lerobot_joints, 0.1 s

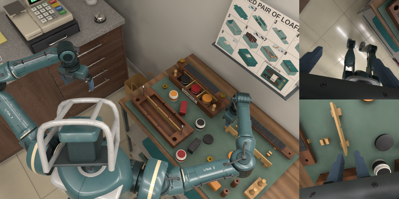R joints 102 65 -108 74 -83 85 -47, 496 -480 110, 0 0 -100, -82 57 0, 23. L joints 149 48 -117 109 131 -98 54, 356 216 344, 0 0 -100, 0 -100 0, 110. Torso joints 388. Base. Camera -206 -276 1254, 53 16 -83, 28 -96 0
{"right_j1.pos": 102.4, "right_j2.pos": 64.7, "right_j3.pos": -107.6, "right_j4.pos": 73.7, "right_j5.pos": -83.2, "right_j6.pos": 85.5, "right_j7.pos": -47.4, "right_grip.pos": 21, "left_j1.pos": 149.0, "left_j2.pos": 48.0, "left_j3.pos": -116.7, "left_j4.pos": 108.6, "left_j5.pos": 131.1, "left_j6.pos": -97.9, "left_j7.pos": 54.3, "left_grip.pos": 100, "t1.pos": 388.4, "forward.pos": 0.0, "left.pos": 0.0, "turn_left.pos": 0.0}

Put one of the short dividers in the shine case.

{"right_j1.pos": 102.9, "right_j2.pos": 64.6, "right_j3.pos": -108.9, "right_j4.pos": 69.6, "right_j5.pos": -82.6, "right_j6.pos": 85.1, "right_j7.pos": -51.6, "right_grip.pos": 21, "left_j1.pos": 148.9, "left_j2.pos": 48.1, "left_j3.pos": -116.7, "left_j4.pos": 108.8, "left_j5.pos": 131.0, "left_j6.pos": -97.7, "left_j7.pos": 54.4, "left_grip.pos": 100, "t1.pos": 389.6, "forward.pos": -0.2, "left.pos": 0.0, "turn_left.pos": 0.0}
